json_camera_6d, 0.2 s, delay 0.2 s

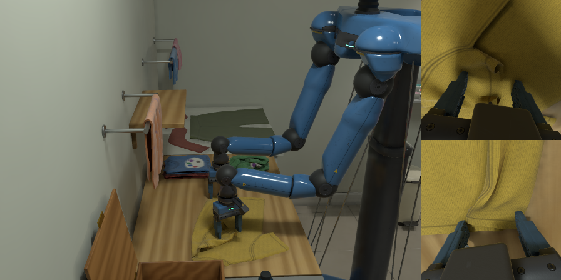R 46 228 1771, 3 93 37, -100 2 4, 75. L 64 325 1532, 4 92 40, 90 -21 39, 71. Base. Camera 901, -1 -92 -38
{"right": {"position": [0.046, 0.228, 1.771], "rotation": [-0.034, 0.375, -0.926, -0.999, 0.016, 0.044], "gripper": 0.075}, "left": {"position": [0.064, 0.325, 1.532], "rotation": [-0.440, -0.342, 0.830, 0.897, -0.208, 0.390], "gripper": 0.071}, "base": [0.000, 0.000, 0.000]}

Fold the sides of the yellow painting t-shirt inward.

{"right": {"position": [0.048, 0.218, 1.767], "rotation": [-0.034, 0.377, -0.925, -0.998, 0.027, 0.048], "gripper": 0.075}, "left": {"position": [0.065, 0.314, 1.528], "rotation": [-0.441, -0.340, 0.831, 0.896, -0.217, 0.386], "gripper": 0.070}, "base": [0.000, 0.000, 0.000]}
